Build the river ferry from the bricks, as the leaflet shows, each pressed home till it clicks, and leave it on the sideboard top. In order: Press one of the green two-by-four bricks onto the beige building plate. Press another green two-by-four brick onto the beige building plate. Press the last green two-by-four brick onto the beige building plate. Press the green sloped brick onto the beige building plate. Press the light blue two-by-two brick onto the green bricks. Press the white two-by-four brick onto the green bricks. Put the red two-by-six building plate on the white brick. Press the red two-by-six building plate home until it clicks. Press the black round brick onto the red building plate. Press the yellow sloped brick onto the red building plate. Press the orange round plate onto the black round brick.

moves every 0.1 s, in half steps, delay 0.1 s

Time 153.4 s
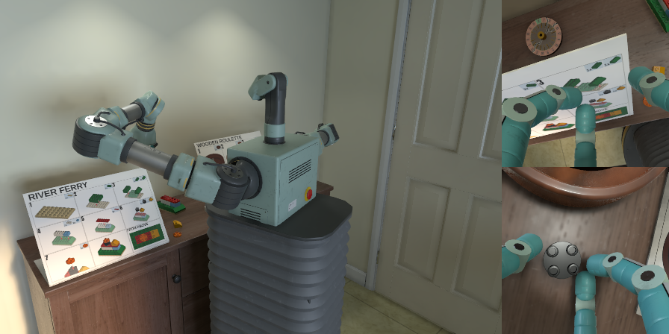C518 R542672708456587477454500589029t500452647i509505646m491505647e585594658 L399597575465587536561492579031t500548647i510494646m491495647e400554487

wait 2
Rt500505500i496498500m504497500
hold
Rt500505500i496498500m504497500
Rt500505500i496498500
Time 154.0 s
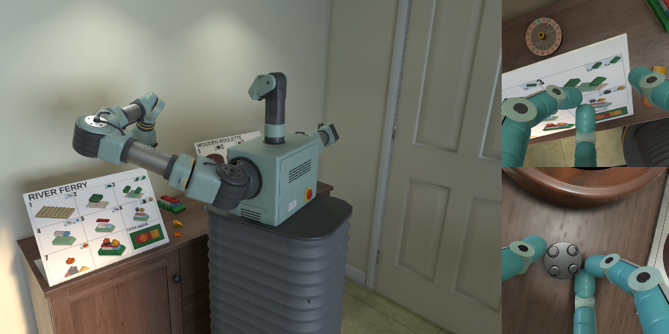C518 R542672708456587477454500589023t500456647i507504647m493503647e585594658 L399597575465587536561492579031t500548647i510494646m491495647e400554487

Rt500505500m503499499
Rt500501500i498499499
Rt500511497i485492489m516492489
Rt500523493i473485477m528485477
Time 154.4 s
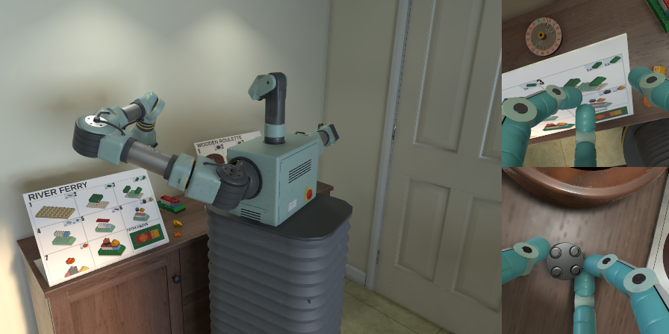C518 R542672708456587477454500589020t500459647i506502647m494502647e585594658 L399597575465587536561492579031t500548647i510494646m491495647e400554487

Rt500531488i465481466m536481465
Ri466482467m535481466
Rt500530489m535481466
hold
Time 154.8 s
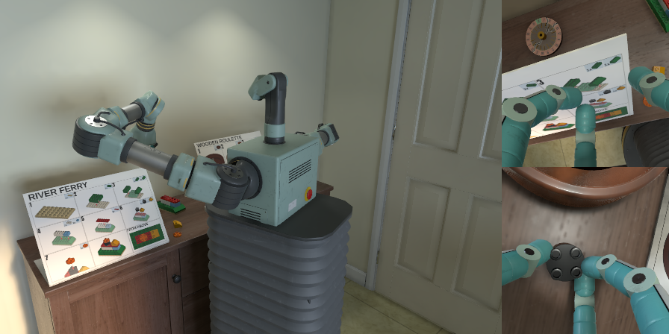C518 R542672708456587477454500589017t500461646i505502646m495502646e585594658 L399597575465587536561492579031t500548647i510494646m491495647e400554487

Ri466481467
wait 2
R500492497
R503486497
R504466498500498500500
R507442498503496500500
R507410495509488503500
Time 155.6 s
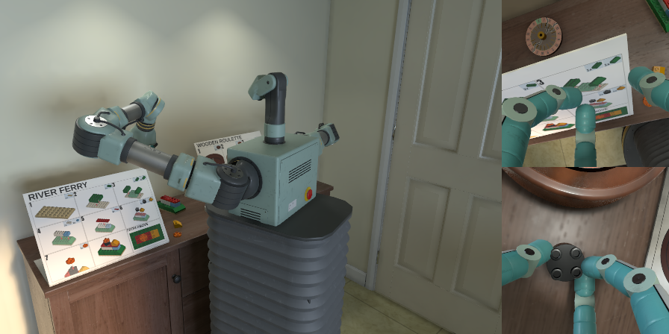C518 R542670708456587477453500588017t500461646i505502646m495502646e586593658 L399597575465587536561492579031t500548647i510494646m491495647e400554487

R503384491517474505500
R485372481530454509500
R465374473543436513500
R446390464551424512500
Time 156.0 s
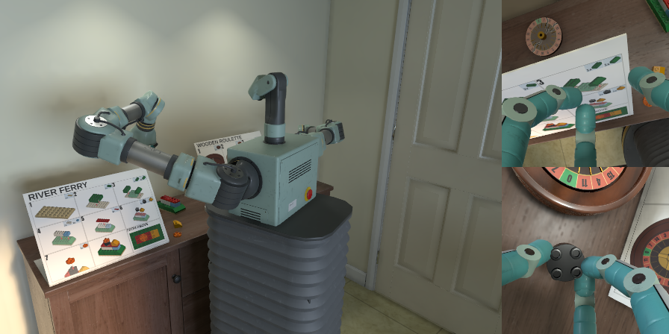C518 R542652707457588479439489579017t500461646i505502646m495502646e594589653 L399597575465587536561492579031t500548647i510494646m491495647e400554487

R433408460554418512500
R428424457556416511500
R422438455554414509500
R419446455554412506500
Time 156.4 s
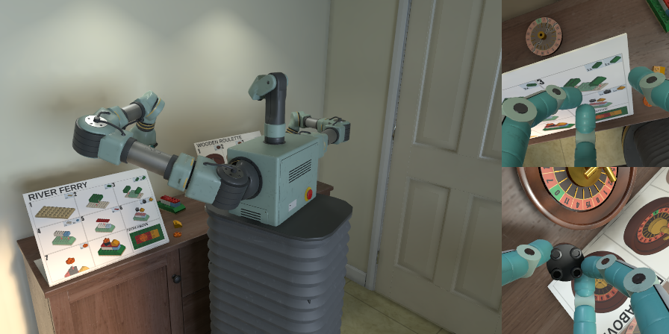C518 R531638701459590488414466537017t500461646i505502646m495502646e597587651 L399597575465587536561492579031t500548647i510494646m491495647e400554487

R415454454554412504500
R413460452552412502500
R410466452552412502500
R410470452552412499500
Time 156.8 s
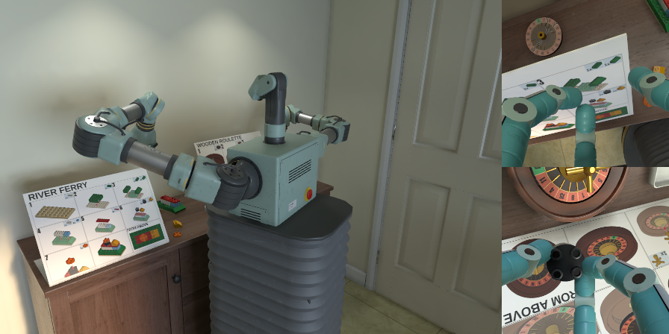C518 R517631695461592496410461480017t500461646i505502646m495502646e594587653 L399597575465587536561492579031t500548647i510494646m491495647e400554487

R409474451552412497500
R409476451551412495500
R408480450551412492500
R406484451549412488500e428496534 Le500500503
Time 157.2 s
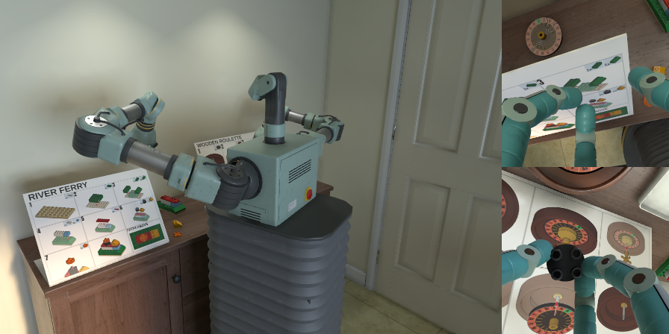C518 R502627688463593504433477430017t500461646i505502646m495502646e586587658 L399597575465587536561492579031t500548647i510494646m491495647e400554487

R405486450549412488500
R405488450549410485500
R403490448548410484500
R403494448547412481500
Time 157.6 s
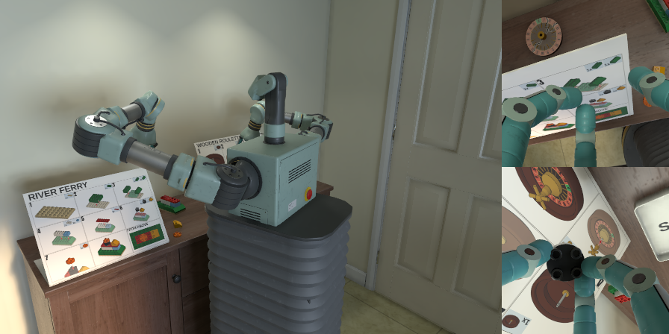C518 R487626680466593512475504403017t500461646i505502646m495502646e573586663 L399597575465587536561492579031t500548647i510494646m491495647e400554487

R400496449547412478500
R400502449546412477500
R398504449546410474500
R396508447544412473500e377470509
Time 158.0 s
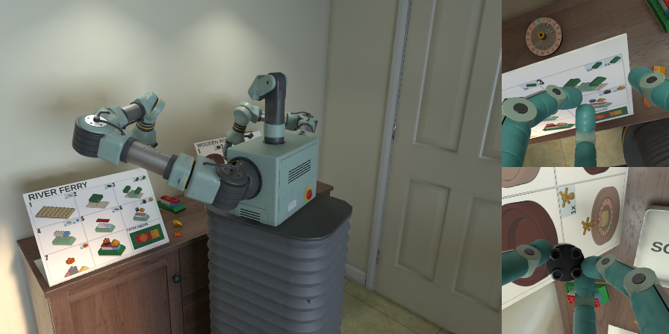C518 R470626673469593520526529408017t500461646i505502646m495502646e555583667 L399597575465587536561492579031t500548647i510494646m491495647e400554487

R396510447544412473500
R395512446544412470500
R395516446543412469500
R392524446541412464500
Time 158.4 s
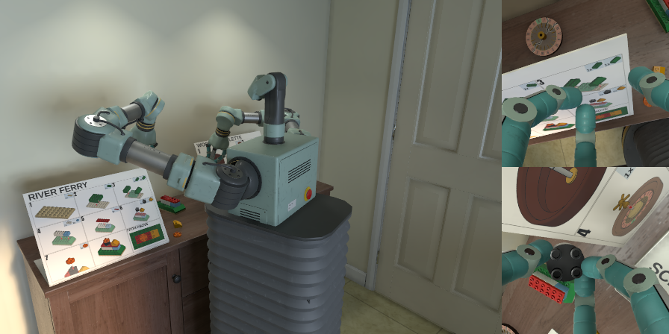C518 R453628665472592529571540442017t500461646i505502646m495502646e535578667 L399597575465587536561492579031t500548647i510494646m491495647e400554487

R389528446541414462500
R386536443540414460500
R383544444538416459500
R385556445537420460500
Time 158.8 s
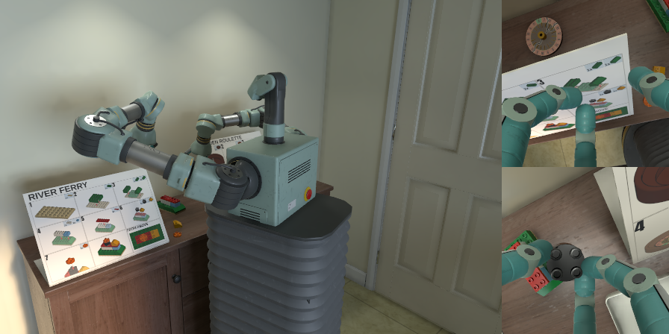C518 R435633657476590536595529492017t500461646i505502646m495502646e511574660 L399597575465587536561492579031t500548647i510494646m491495647e400554487

R388566448533426462500
R399576453526440469500
R414582461519454477500
R438578473511470485500
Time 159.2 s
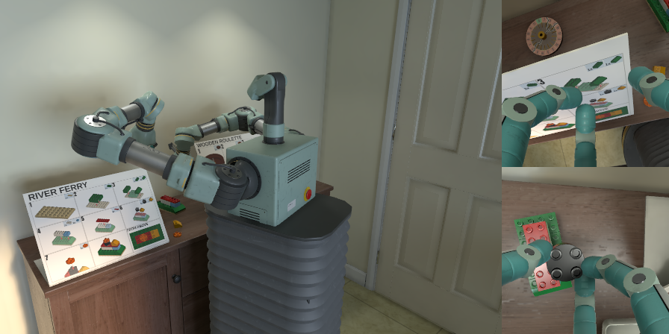C518 R417645649479588543594506533017t500461646i505502646m495502646e490577649 L398597575465587536561492579031t500548647i510494646m491495647e400554487

R463564484507484493500
R483540492
hold
hold
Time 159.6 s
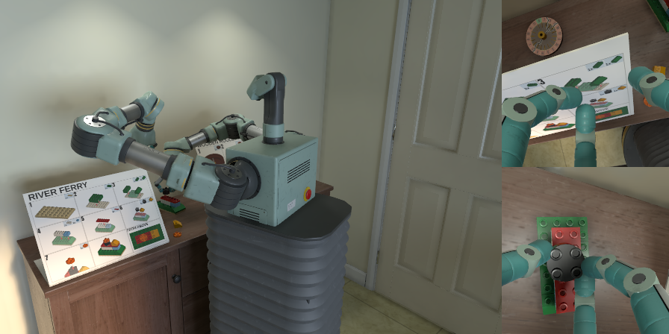C518 R410655646479587544590500543017t500461646i505502646m495502646e485583645 L398597575465587536561492579031t500548647i510494646m491495647e400554487

hold
hold
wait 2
R504498501
hold
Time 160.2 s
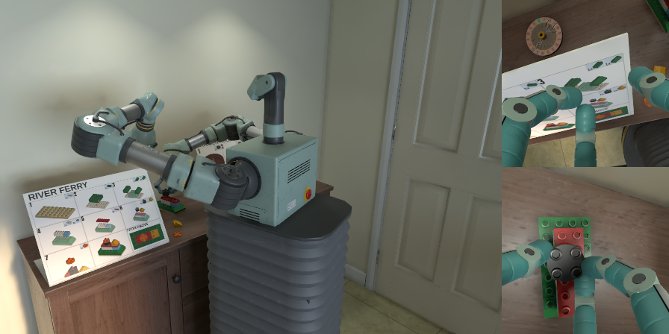C518 R410655646479587544590500543017t500461646i505502646m495502646e485583646 L398597575465587536561492579031t500548647i510494646m491495647e400554487

R504498501
hold
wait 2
R506498508494500495500
R509500514488498492500
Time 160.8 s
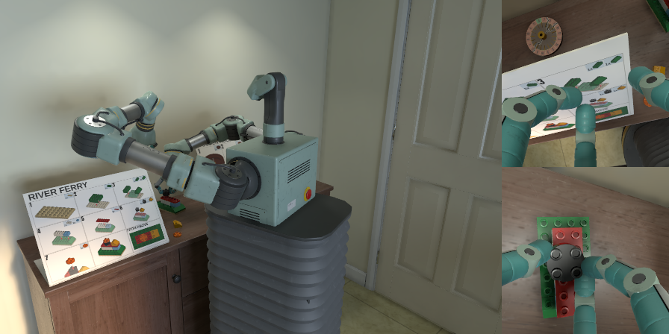C518 R410656646479587544590500543017t500461646i505502646m495502646e485583646 L398597575465587536561492579031t500548647i510494646m491495647e400554487

R509508514
R506514508
R503516503497500500500
R501512499
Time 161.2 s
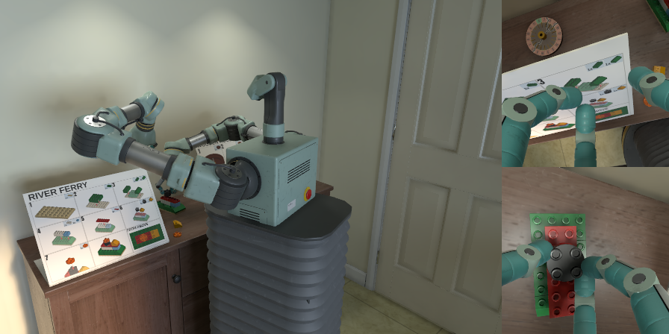C518 R411657648482590540590499544017t500461646i505502646m495502646e486584647 L398597575465587536561492579031t500548647i510494646m491495647e400554487

hold
R503502497
hold
hold
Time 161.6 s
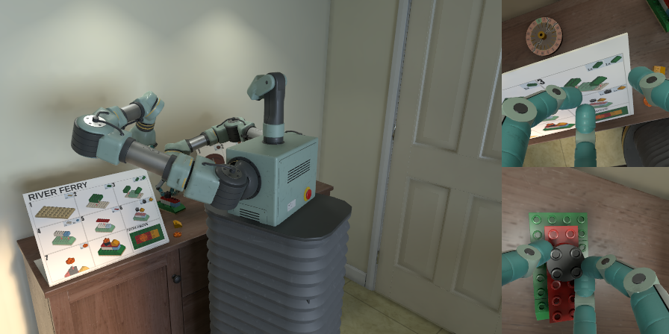C518 R411659648482590539590499543016t500461646i505502646m495502646e486585647 L398597575465587536561492579031t500548647i510494646m491495647e400554487

R503498500
hold
R503502500
R503508500
R503512500
R503516500
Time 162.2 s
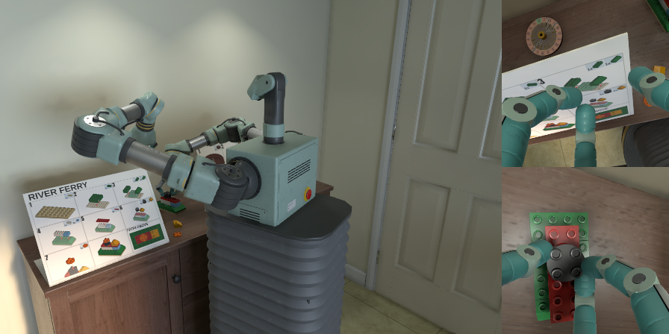C518 R411659648481590540590500543016t500461646i505502646m495502646e486586647 L399596575465587536561492579031t500548647i510494646m491495647e400554487

R503520500
R503524500
R503526500
R503528500
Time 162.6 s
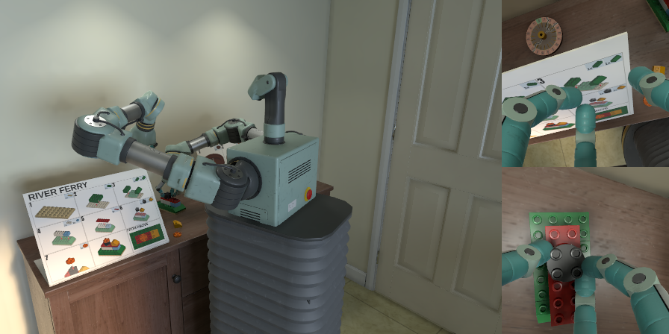C518 R411660648481590540590501543016t500461645i505502646m496502646e486587647 L399596575465587536561492579031t500548647i510494646m491495647e400554487

R501498501500500500500
R501498501500500497500
hold
hold
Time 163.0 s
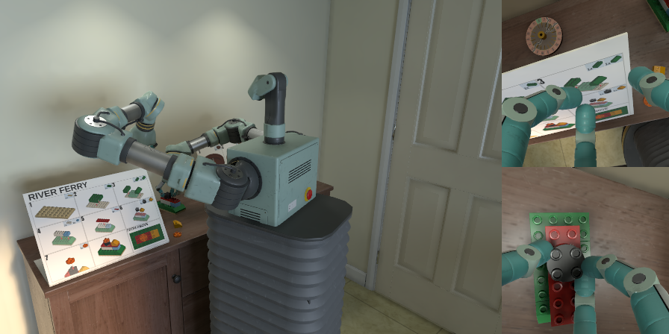C518 R411660648481590540590500543016t500461645i505502646m495502646e486586647 L398597575465587536561492579031t500548647i510494646m491495647e400554487

hold
R504500498
Rt500512497i477488481m524487480
R504500498500500497500t500486500i505504501m495504500
Rt500479499
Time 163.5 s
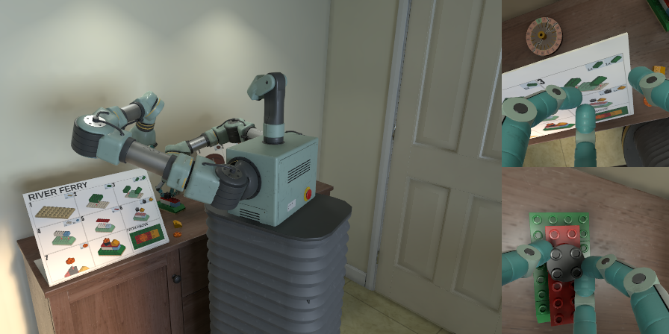C518 R411660648481590540590500543017t500460646i505501646m495502646e486586647 L398597575465587536561492579031t500548647i510494646m491495647e400554487

Rt500477498
Rt500493500
Rt500507501i501501500
Rt500512502
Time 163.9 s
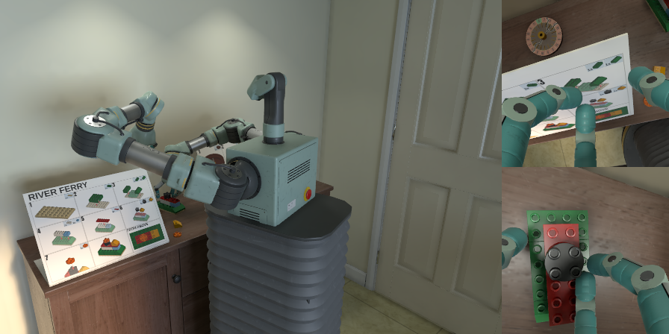C518 R411661648482590540590499543038t500441645i510505647m491506646e486586646 L398597575465587536561492579031t500548647i510494646m491495647e400554487

hold
hold
hold
hold
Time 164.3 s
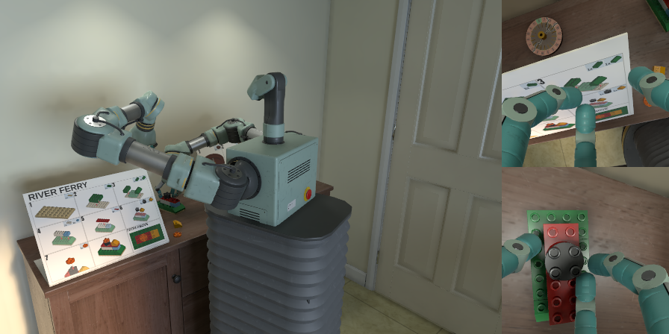C518 R411660648482590540590499543031t500451646i510506647m490506646e486586646 L398597575465587536561492579031t500548647i510494646m491495647e400554487

R503470497500498500500
R505448491499492499500
R514444470494468497500
R525460444490440493500
R531482422488416492500
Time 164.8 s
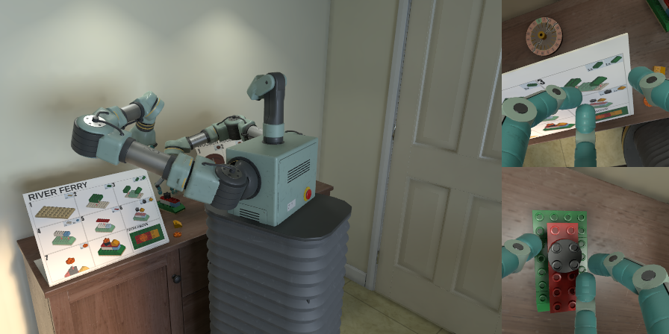C518 R412654646479591536586499551031t500451646i510506647m490506646e489581649 L398597575465587536561492579031t500548647i510494646m491495647e400554487

R535496412490404493500
R536508408491400497500
R536512405493398502500
R536518405495398509500
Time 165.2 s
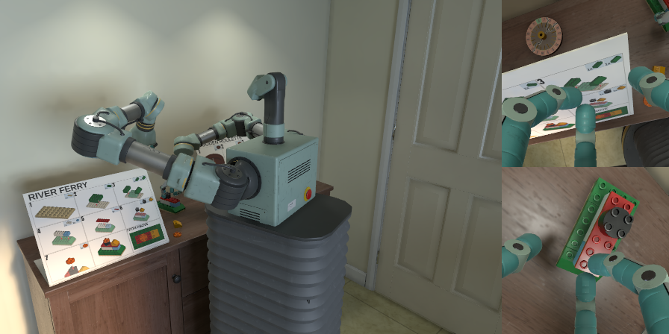C518 R417654631468593517548500588031t500451646i510506647m490506646e496581654 L398597575465587536561492579031t500548647i510494646m491495647e400554487

R536520405496398513500
R535522412499406516500
R531524420501414520500
R524524435502432518500
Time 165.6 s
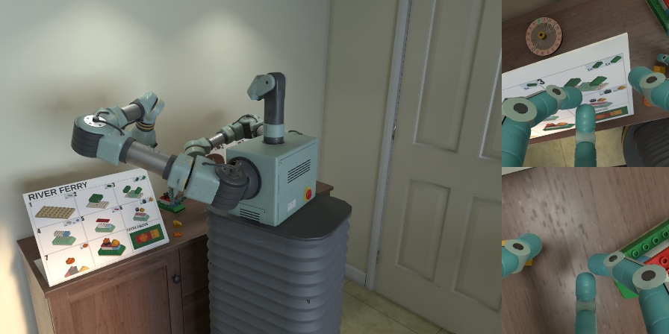C518 R421657616458591495494503600031t500451646i510506647m490506646e503586658 L399597575465587536561492579031t500548647i510494646m491495647e400554487

R521524451502448515500
R512516470500470508500
hold
hold
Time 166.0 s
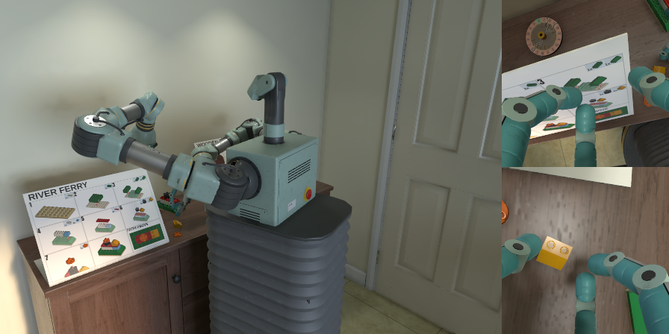C518 R424661608454587484466500594031t500451646i510506647m490506646e505590659 L398597575465587536561492579031t500548647i510494646m491495647e400554487

R503498497
hold
hold
R501514499501498501500
R499530499
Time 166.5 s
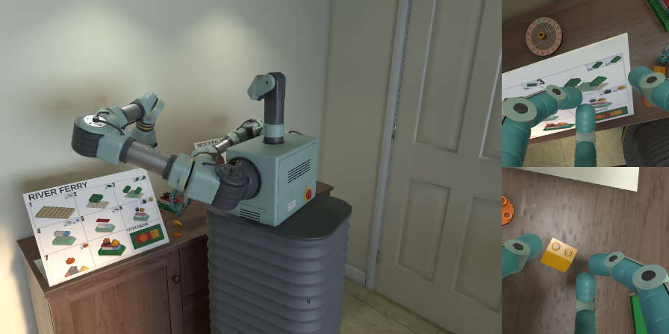C518 R424662607454587483465500594031t500451646i510506647m490506646e505590659 L398597575465587536561492579031t500548647i510494646m491495647e400554487

R499546499
R500552500
R501546499
R504536498
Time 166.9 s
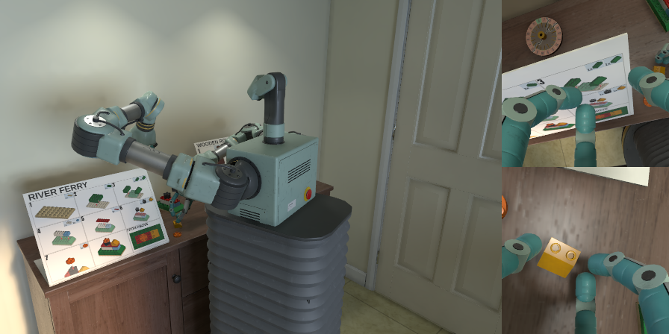C518 R424670608454587483465500594031t500451646i510506647m490506646e504595658 L398597575465587536561492579031t500548647i510494646m491495647e400554487

R503520497
hold
R501502499
hold
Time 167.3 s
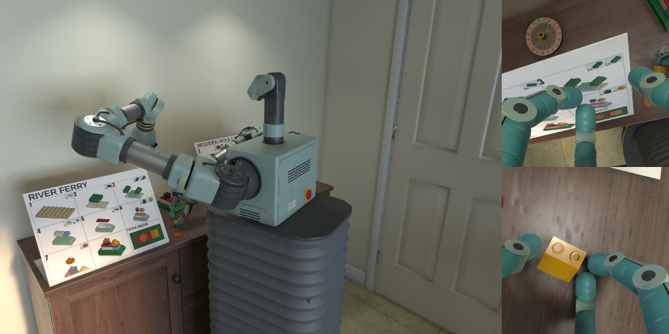C518 R424673607454587483465500594031t500451646i510506647m490506646e504597658 L399597575465587536561492579031t500548647i510494646m491495647e400554487

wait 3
Rt500504500i496498500m503498500
Rt500505500i495497500m504497500
R501496499t500505500
Rt500505500i496498499m504497500
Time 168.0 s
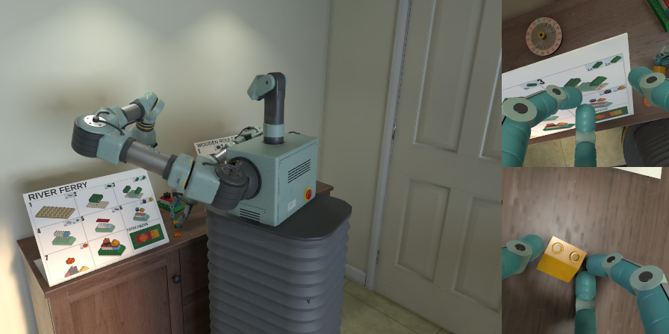C518 R424673607454587483465500594025t500455646i507504647m492504647e504598658 L398597575465587536561492579031t500548647i510494646m491495647e400554487

Rt500505500
Rt500505500i497499499
Rt500506499i491495495m509495494
Rt500517495i477487483m522488483
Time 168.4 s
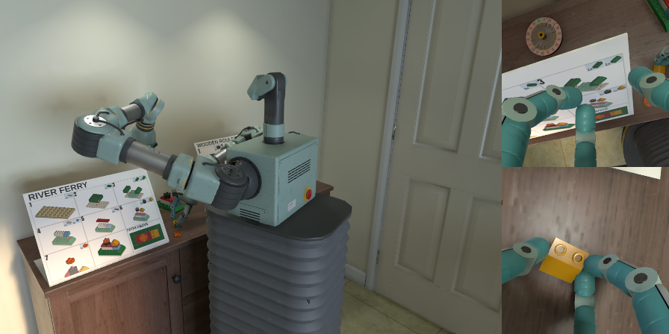C518 R424673607454587483465500594021t500458647i507504648m493503648e504597658 L398597575465587536561492579031t500548647i510494646m491495647e400554487

R501496499t500528490i467481469m532482469
R503492500t500530489i466481466m534481467
R503478500t500531489i465481466m534481467
R503458500i466481467
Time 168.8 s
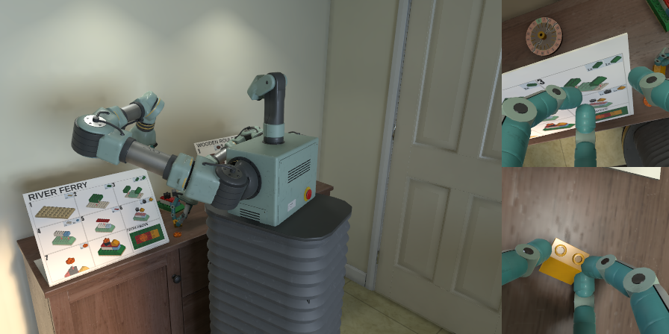C518 R424672608454587483465500594017t500460646i505502646m495502646e504597658 L398597575465587536561492579031t500548647i510494646m491495647e400554487

R500432511499510499500t500530489
R497406530500526497500
R494398557500546494500
R490404581500568492500
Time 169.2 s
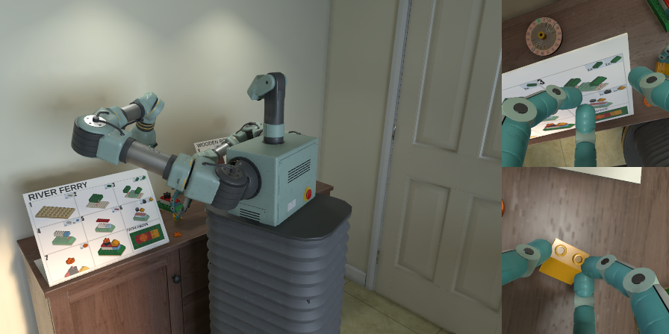C518 R423661611454588486472500596017t500460646i505502646m495502646e505589659 L398597575465587536561492579031t500548647i510494646m491495647e400554487

R487424602501584493500
R485444617501596496500
R485466617501596501500
R486484607503590506500
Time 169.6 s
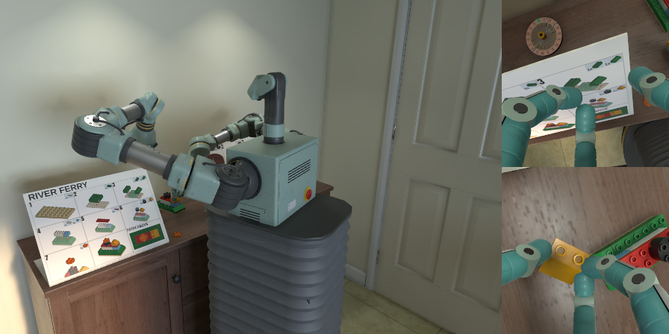C518 R421650628456589508518500598017t500460646i505502646m495502646e506582659 L398597575465587536561492579031t500548647i510494646m491495647e400554487

R489502585505572507500
R492520558505550507500
R497524533503528506500
R501518514
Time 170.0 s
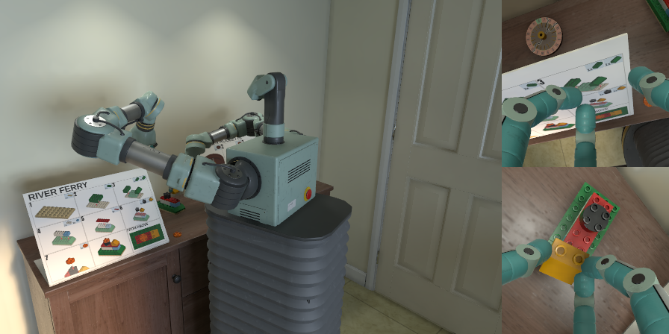C518 R419650642459588526554500584017t500460646i505502646m495502646e504583658 L398597575465587536561492579031t500548647i510494646m491495647e400554487

hold
hold
hold
R501498499
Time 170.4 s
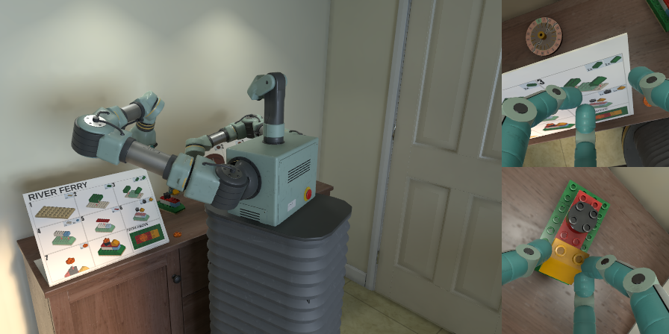C518 R419652643459587528557501582017t500460646i505502646m495502646e504584658 L398597575465587536561492579031t500548647i510494646m491495647e400554487

hold
hold
hold
R500498497
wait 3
R503514500501500501500
R503528500504502501500
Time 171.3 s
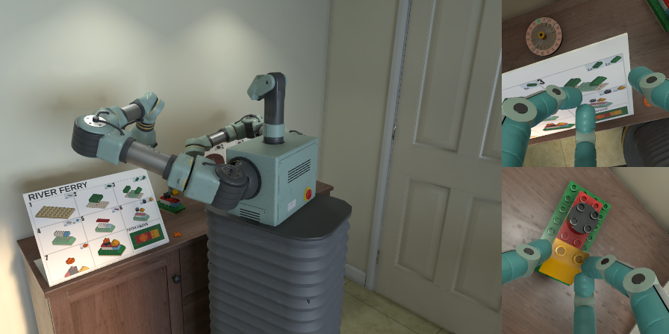C518 R419653643459587528557501582017t500460646i505502646m495502646e504585658 L398597575465587536561492579031t500548647i510494646m491495647e400554487

R503534500
R501528499
R500520500
R501514499
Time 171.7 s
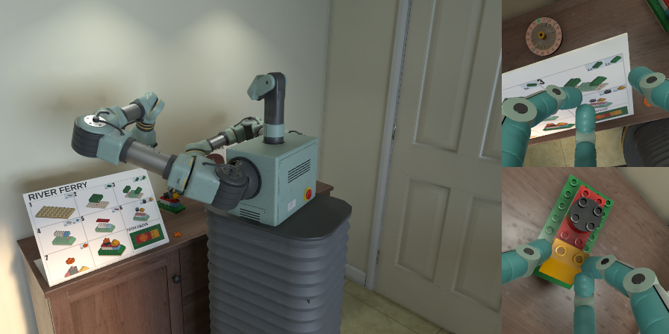C518 R419658644459586529558499582017t500460646i505502646m495502646e503588658 L398597575465587536561492579031t500548647i510494646m491495647e400554487

R501508499
hold
hold
R501500499
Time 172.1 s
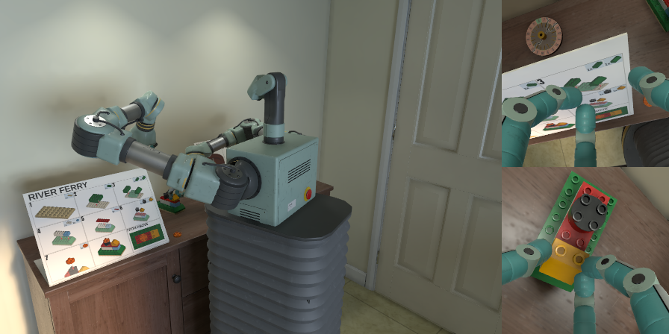C518 R419659644459586529558499582017t500461646i505502646m495502646e503589658 L399597575465587536561492579031t500548647i510494646m491495647e400554487

R501504499
R501510499
R501514499
R503518500
R503522500
